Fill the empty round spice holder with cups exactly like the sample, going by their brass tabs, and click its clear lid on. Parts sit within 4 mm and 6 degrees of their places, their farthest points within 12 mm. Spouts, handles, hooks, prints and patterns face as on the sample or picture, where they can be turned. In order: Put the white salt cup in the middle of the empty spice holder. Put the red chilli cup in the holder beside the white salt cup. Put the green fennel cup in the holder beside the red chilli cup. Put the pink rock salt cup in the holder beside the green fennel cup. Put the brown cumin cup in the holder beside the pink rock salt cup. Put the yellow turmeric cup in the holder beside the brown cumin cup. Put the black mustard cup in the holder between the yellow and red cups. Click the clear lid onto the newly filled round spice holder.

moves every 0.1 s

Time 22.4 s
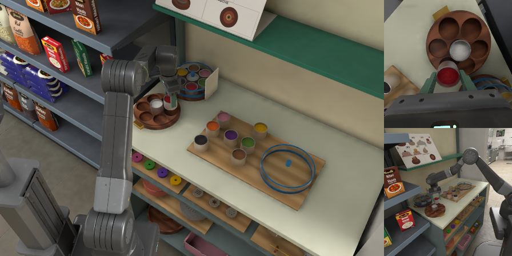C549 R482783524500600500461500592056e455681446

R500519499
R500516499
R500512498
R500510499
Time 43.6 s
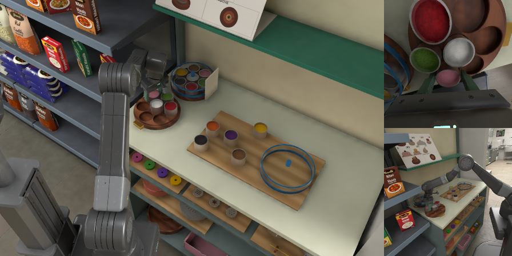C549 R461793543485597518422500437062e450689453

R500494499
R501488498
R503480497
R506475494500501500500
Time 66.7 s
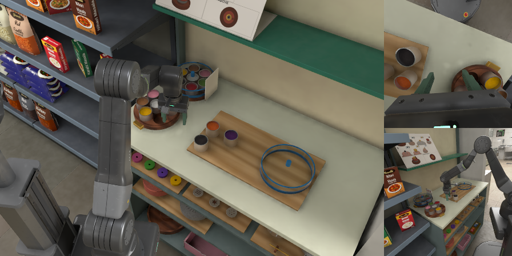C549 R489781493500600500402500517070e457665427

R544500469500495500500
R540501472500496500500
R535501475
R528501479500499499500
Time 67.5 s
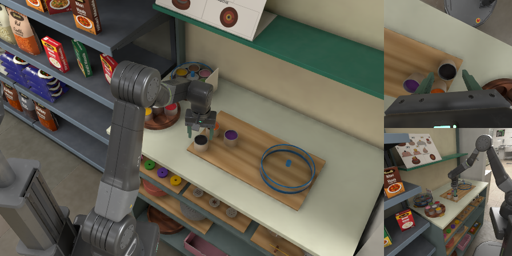C549 R513784477500600500401500512070e469664421

R502504497
hold
hold
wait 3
R499500500
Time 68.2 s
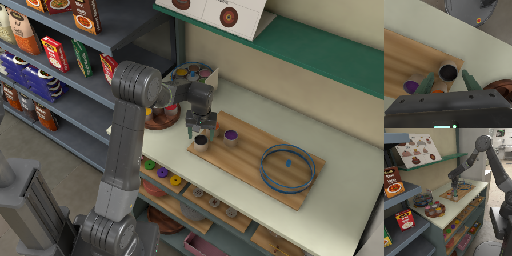C549 R513784476500600500401500512070e470664421

hold
hold
hold
R500504498
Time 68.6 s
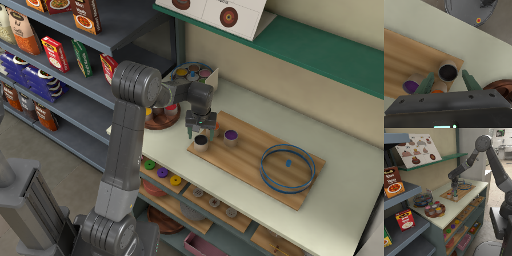C549 R513785476500600500401500512070e470664422

R500509498500500501500
R501515498
R501518499
R500515499
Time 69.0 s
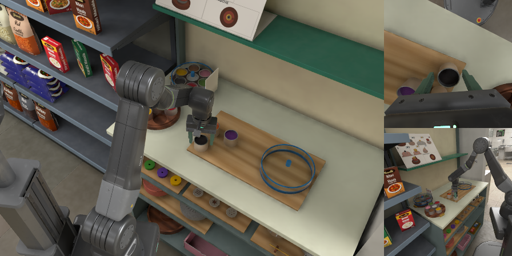C549 R513792476499600500401499512070e472667425

R499509499
R499503499
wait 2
R500499499500500500481
hold
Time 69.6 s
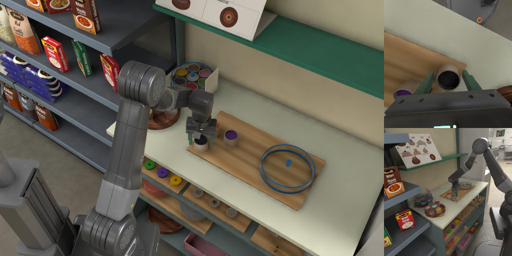C549 R513793476499600500401500512070e472668426

hold
hold
hold
hold
R500497500500500500495
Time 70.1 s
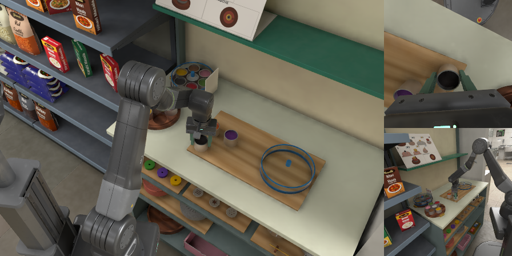C549 R513793476499600500401499512055e472668426

R500492500
R498483500
R495473502
R487468509500497500500
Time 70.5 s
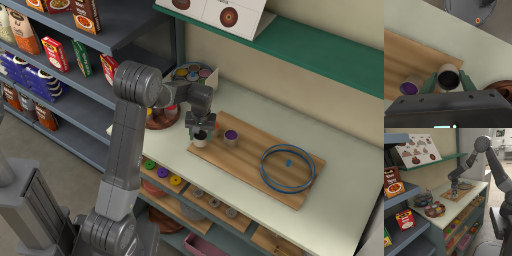C549 R511785477500600500401500512055e470665423

R476469518500492500500
R466475527500488500500
R460484532500486500500
R458492534500485500500
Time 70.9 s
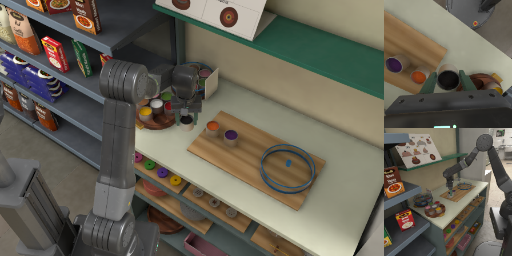C549 R497776490500600499400500494055e462663422

R457497534500485500500
R459499532501485500500
R463501529501487501500
R469502525500491501500
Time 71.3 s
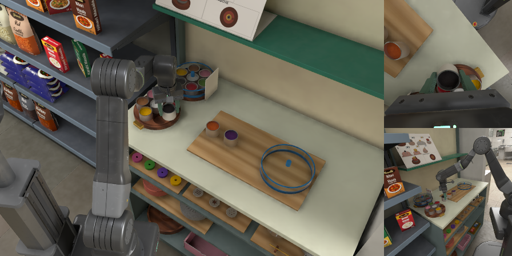C549 R480776503500600500404500473055e454666429

R474502520500495500500
R480503515
R485503511
R491505507
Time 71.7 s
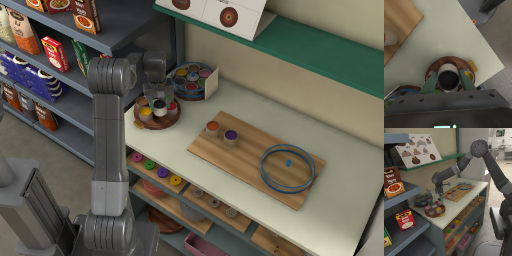C549 R471778510500600499404500471055e450669434

R496504503
R499503500
hold
R501500499
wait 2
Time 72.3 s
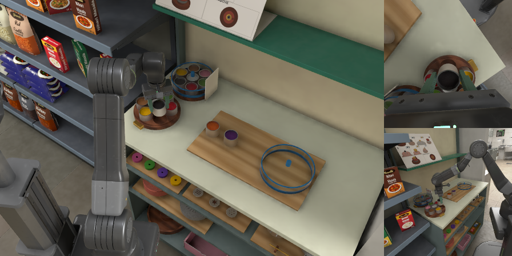C549 R471779511500600500404500471055e450670435

hold
hold
hold
R501499499
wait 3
R500504499
R500509498
R500515498
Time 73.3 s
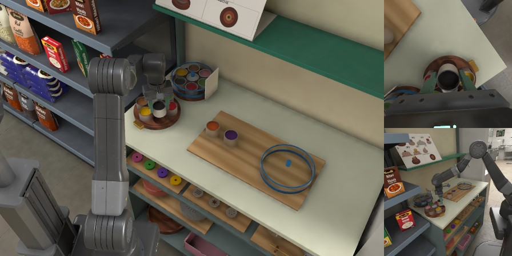C549 R471781510500600499404500471055e450671436

R500518499
R500518499
R501516499
R501513499
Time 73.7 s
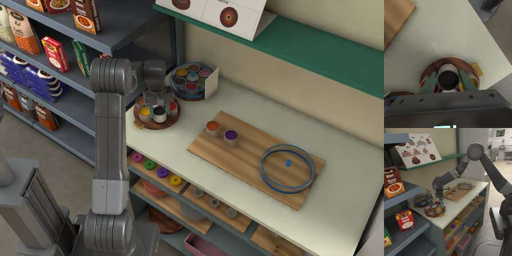C549 R471789510500600499404500471055e450674440

R500510499
R500507499
R500505499500500500510
R501502499500500500505
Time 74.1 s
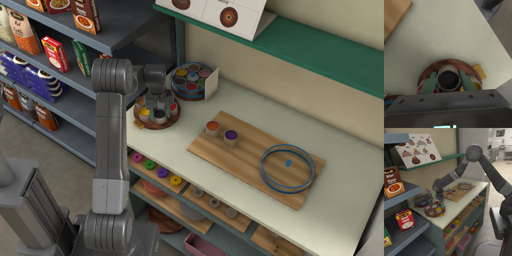C549 R471793510500600499404500471055e450676441

hold
hold
hold
hold
R500498499
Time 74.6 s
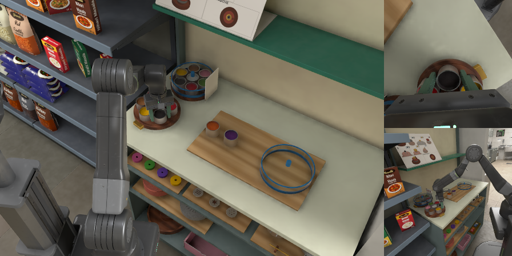C549 R471793510500600499404500471060e450676441

R500494499
R500488499
R502479498
R506472496
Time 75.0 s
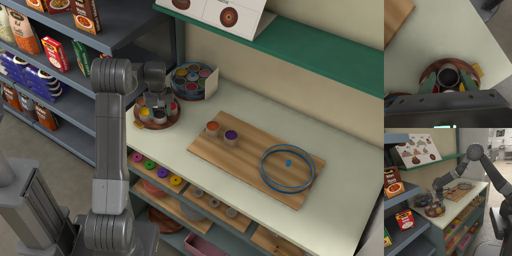C549 R471788510500600499404500471060e450674439

R518471490
R531476484
R542483478
R548489476500500500480
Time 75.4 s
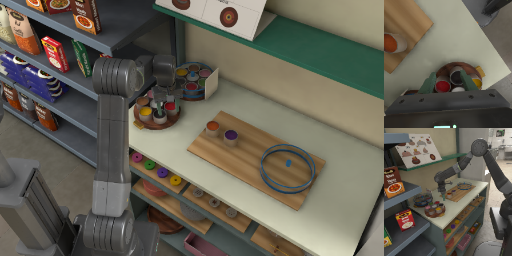C549 R483778504500600500404500471060e455668432

R550495474
R550498474
R550499474
R550500474500500500500
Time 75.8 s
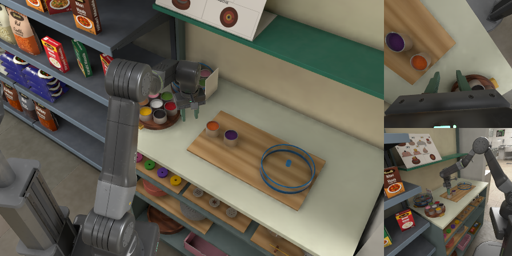C549 R505776494500600500404500471040e465666427

R549500473
R549500474
R549499474
R550499474
